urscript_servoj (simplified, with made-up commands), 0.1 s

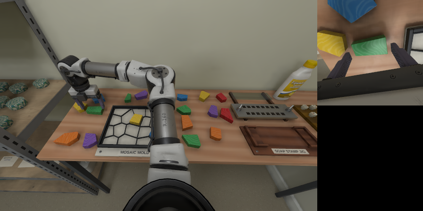R joints -6 103 -93 83 -77 89 -105, 626 433 45, 0 0 -100, 24 -97 0, 92. Torso joints 611. Base. Camera 250 15 502, 69 13 -71, 19 -98 0
servoj([-0.1068, 1.7943, -1.6158, 1.4566, -1.3470, 1.5486, -1.8273])
rq_move(42)
set_torso([0.611])
set_base([0.000, 0.000, 0.0000])

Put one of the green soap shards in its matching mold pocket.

servoj([-0.1030, 1.7779, -1.6295, 1.4717, -1.3613, 1.5295, -1.8185])
